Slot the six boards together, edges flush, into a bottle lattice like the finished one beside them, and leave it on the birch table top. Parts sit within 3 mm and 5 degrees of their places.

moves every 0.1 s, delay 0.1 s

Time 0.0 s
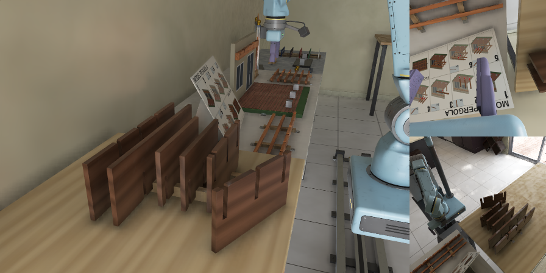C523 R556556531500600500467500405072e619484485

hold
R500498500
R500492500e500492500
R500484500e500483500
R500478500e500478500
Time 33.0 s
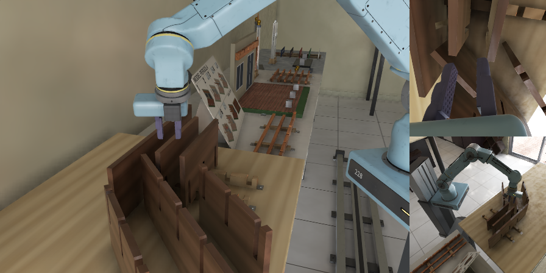C523 R487575427501596527600500498026e559488421

R489505554500514500500
R490506552501512500500
R490506548501511500500
R491506544500510500500
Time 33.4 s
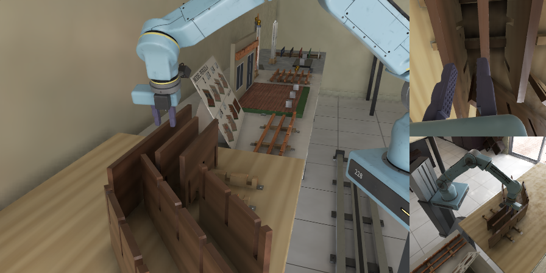C523 R482578450506596527598500478026e553492432

R492504537500508500500
R494503528500506500500
R497502514
R500501504500501500500
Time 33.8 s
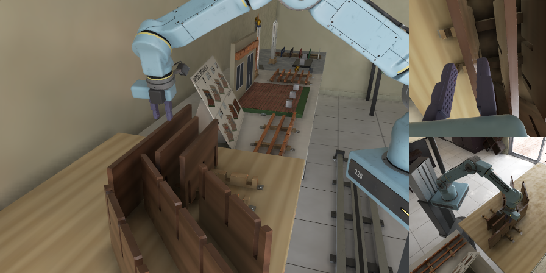C523 R479579465509596525594499467026e549498440

R500500500
hold
hold
hold
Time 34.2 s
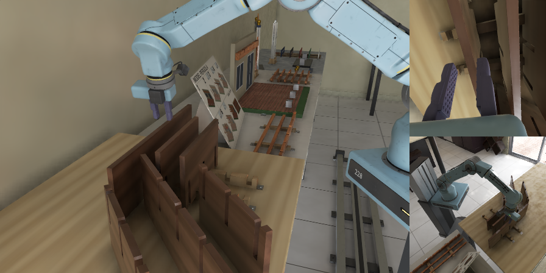C523 R479580465509596525594499467026e548498441

hold
R500507500
R500516500
R498523500
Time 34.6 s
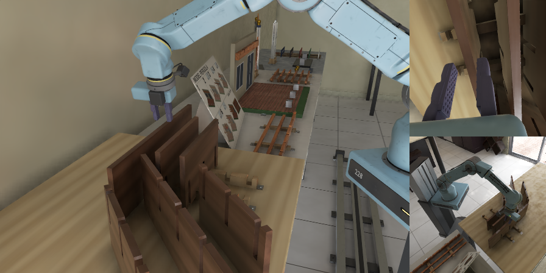C523 R479582465509596525594500467026e548499441

R497527501
R497527501500500501500e491514497
R498525501
R498517500
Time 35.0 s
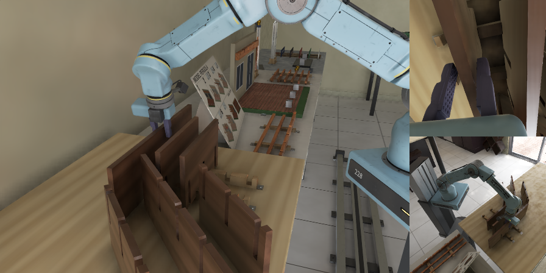C523 R478593466509596525594500467026e544504440

R498510500500500500474
R499505500
hold
R500501501
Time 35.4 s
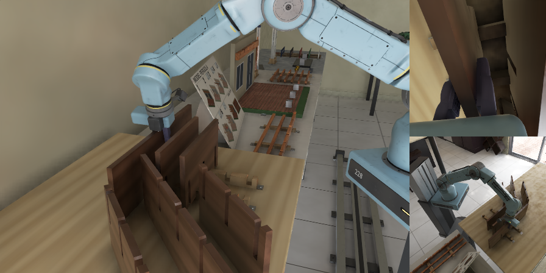C523 R477597466509596526594500467012e543507440

hold
R500498501
R500494500
R500487500
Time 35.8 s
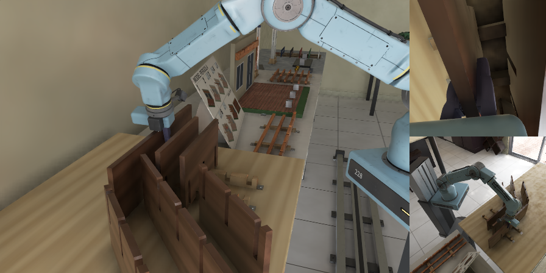C523 R477597466509596526594500467012e543507440

R500481499
R500479500
R500482500
R500489500
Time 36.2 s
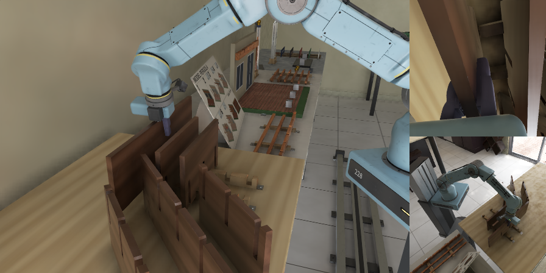C523 R477590466509596526594500467011e544504440

hold
hold
hold
R497488495
R495476489499501500500
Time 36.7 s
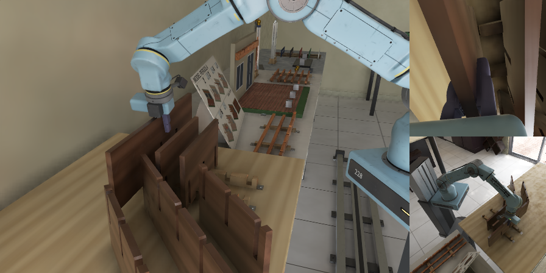C523 R477588466509596526594500467011e545503440

R493466484500502501500
R493462481500503500500
R494459476500504500500
R495459473500506500500
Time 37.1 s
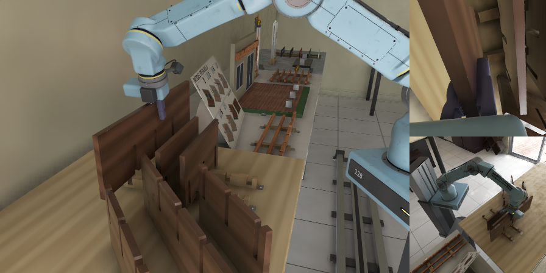C523 R475575460510596526593500464011e547501437

R498461468500507500500
R500467465500508500500
R504473461500510500500
R508479459500511500500
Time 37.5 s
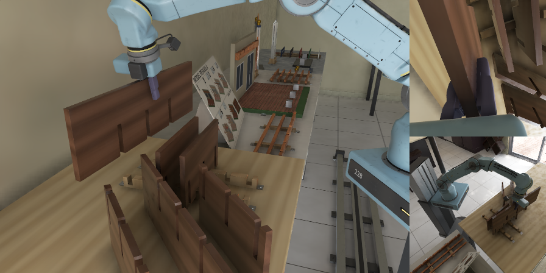C523 R473559446513596525589500454011e548500431

R511487455499512501500
R515493453499513501500
R518498452499514500500
R519502451499514500500
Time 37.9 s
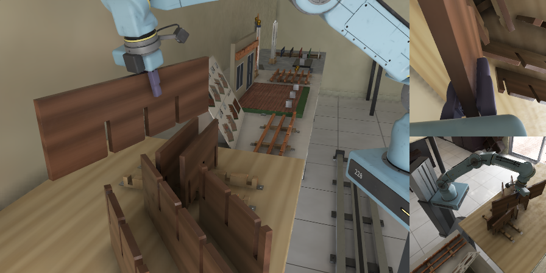C523 R478553427516596522578501438011e551498421

R521506451499514500500
R523507450499514500500
R523508452499514500500
R522509455500512501500e514497474
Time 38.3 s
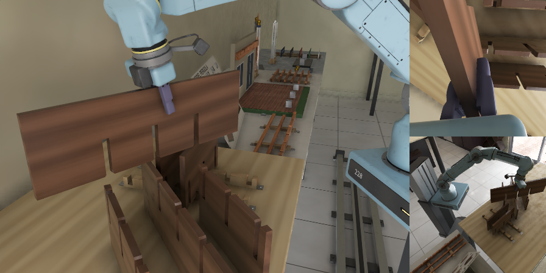C523 R487556405521596517562500422011e556495411

R521509458500511500500e513498475
R520507462500510500500e511499480
R515506471500508500500e509499486
R512505477500505500500
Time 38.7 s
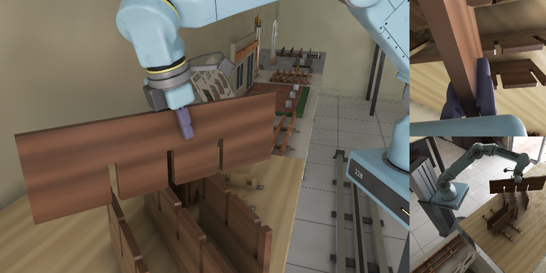C523 R496560387523596513547501412011e562494401

R506502487500502500500
hold
hold
hold
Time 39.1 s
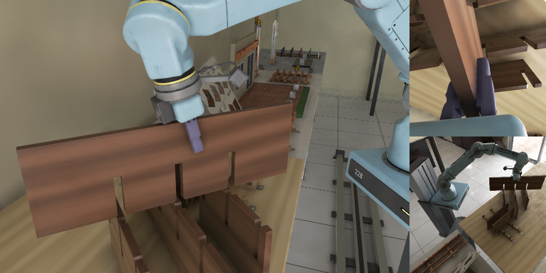C523 R499561381524596512543501410011e563495398

R500501500500500501500
R500503500
R501505500500500501500
R500505500
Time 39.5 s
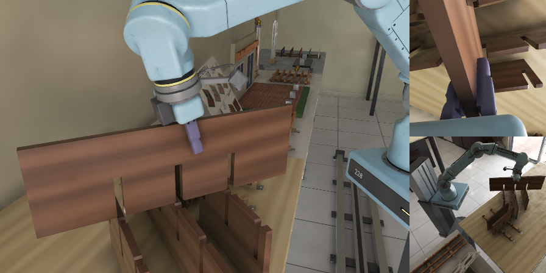C523 R499562381524596512543501410011e563495398

R500505500
R500505500
R500505500
R500505500
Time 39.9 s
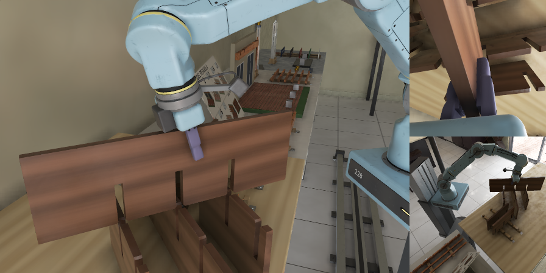C523 R500565381523596512543501410011e563495397

hold
R500503500
hold
hold
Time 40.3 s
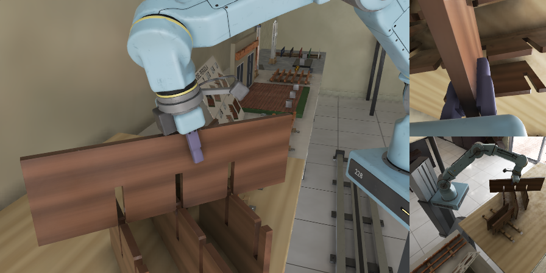C523 R500566381522597512543502410011e563495397

R500508499
R500514499
R501521499
R502524498
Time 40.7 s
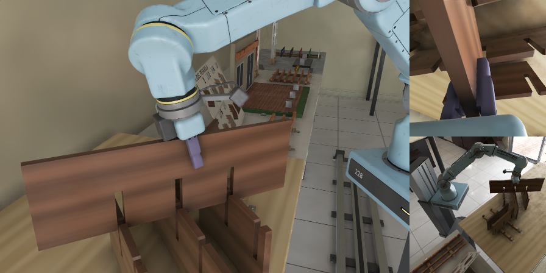C523 R499569380522597512543502410011e563496397

R502525497
R501524497
R501521498
R501520498
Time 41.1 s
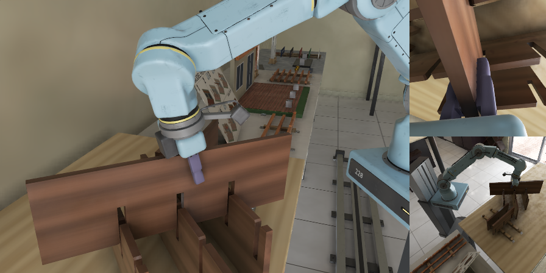C523 R500576380521597513542503410012e562498395

R501518498499500498500
R501517499
R501516500
R501515500
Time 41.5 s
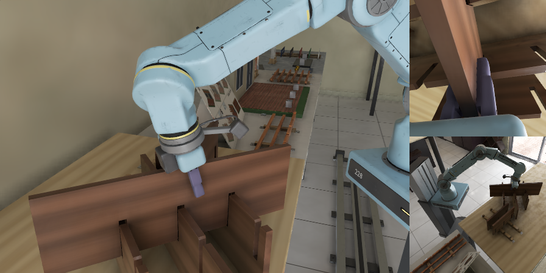C523 R500582380522597512543502410012e560500394

R501511500
hold
hold
hold
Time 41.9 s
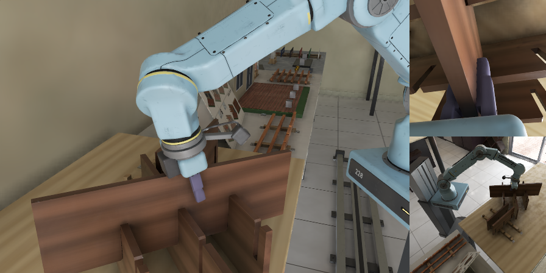C523 R500584379521597512543502410012e560501394

R500499500
R500493500
R501493500501500497500
R501498501
R501505500500500499500
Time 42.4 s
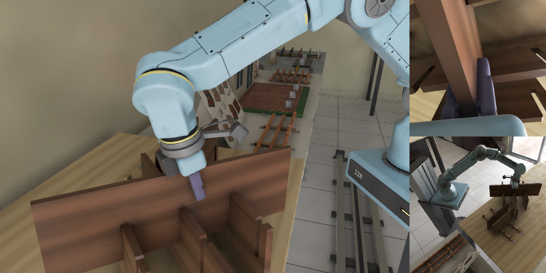C523 R500583379524596513543501410011e560501394

R501509500
R501509500
hold
R502504501501500498500
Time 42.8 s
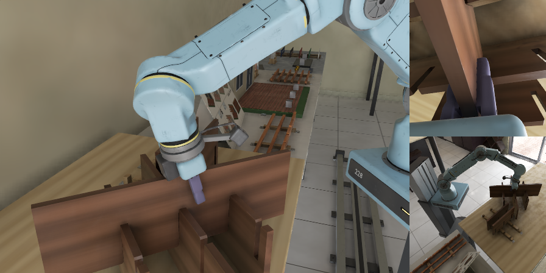C523 R500585379523596512543501410011e559502394

hold
hold
R501511500
R501520500501500499500
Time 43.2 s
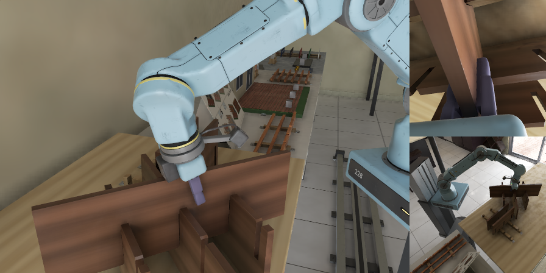C523 R500585379523596512543501410011e559502394

R501527501
R501529501
R501529501500500499500
R501527500
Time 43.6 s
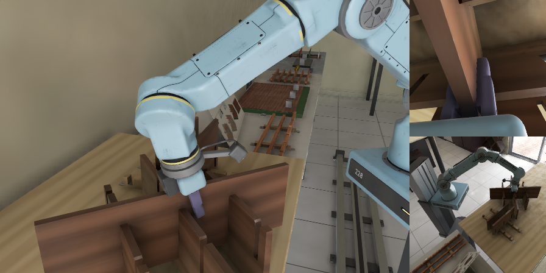C523 R500593379523597513543502410012e557506393

R501518500500500500500
R501512500
hold
hold
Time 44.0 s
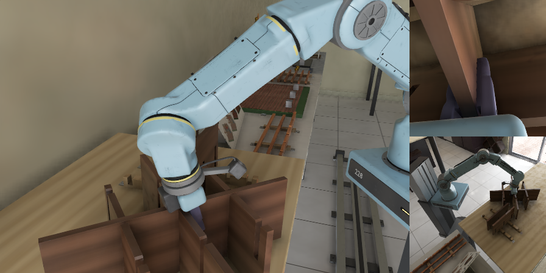C523 R500600379523597512543501410012e556509392

hold
R501502500
R501501500500500500514
hold
R501500500
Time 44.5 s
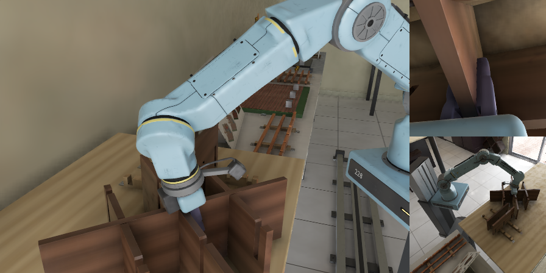C523 R500600379523596512543501410012e556509392

hold
hold
R501498499
R502493497
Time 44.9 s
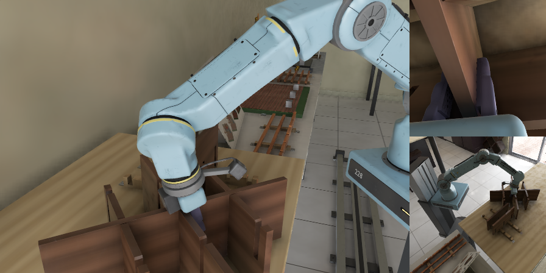C523 R500600379523596512543501410026e556509392

R502485497
R501477497
R501470498e509487500
R501465500
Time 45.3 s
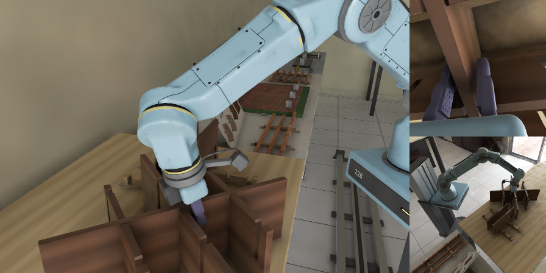C523 R501594378523597512543501410026e558506393

R499468509500498500500
R497474519500495500500
R497480529500492500500
R497485535500490500500
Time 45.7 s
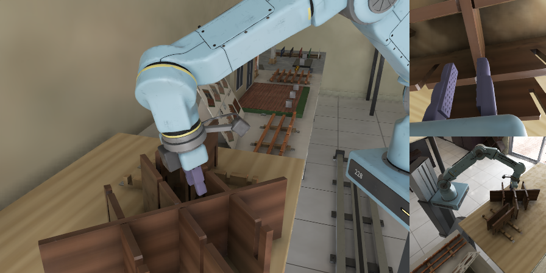C523 R501580382522597513546501411026e561498396

R496490542500489500500
R495493547500488500500
R495496550500486500500
R494499552500485500500
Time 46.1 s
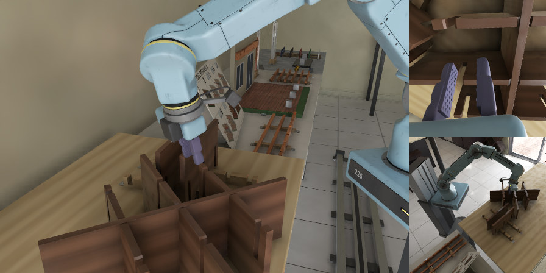C523 R499575400520597516560501420026e562492405

R494501554501485500500
R494502554501485500500
R494504553500485500500
R494505554500485500500e495497523
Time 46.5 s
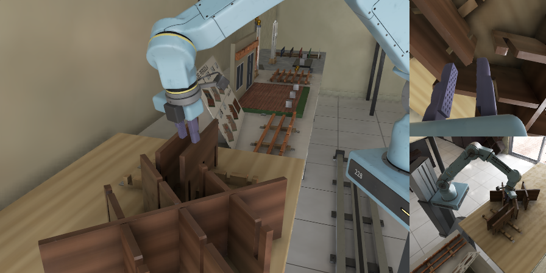C523 R497575423516596521577501436026e560488416

R494505552500486500500
R494505547500487500500
R495505544500488500500
R496505539501490500500
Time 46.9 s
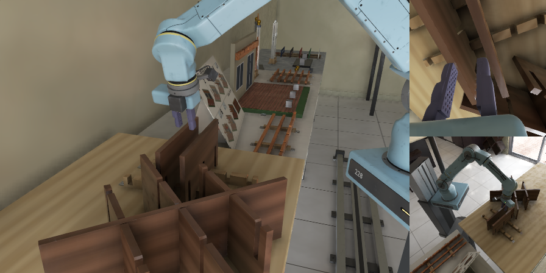C523 R494577445512596523589500454026e558487427

R497504531501492500500
R497504523500494500500
R498502513
hold
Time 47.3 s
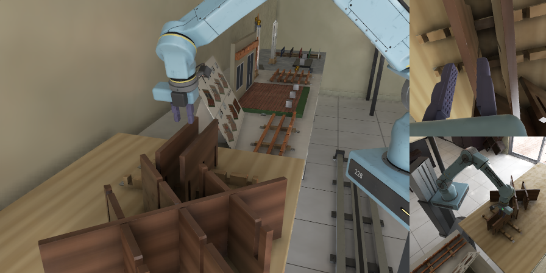C523 R493579460509596525594500466026e557488434

hold
hold
hold
R500507500500499500500
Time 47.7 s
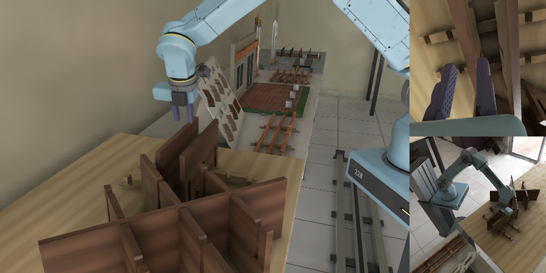C523 R493579461509596525594500466026e557488435

R500516501
R499523502
R498527501
R497527501
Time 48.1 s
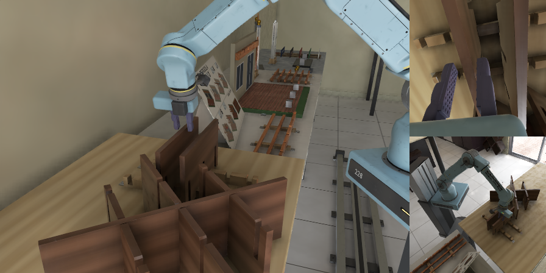C523 R493587461509596525594500467026e554490435

R497524501
R498517501
R499510500500500500474
R499505500
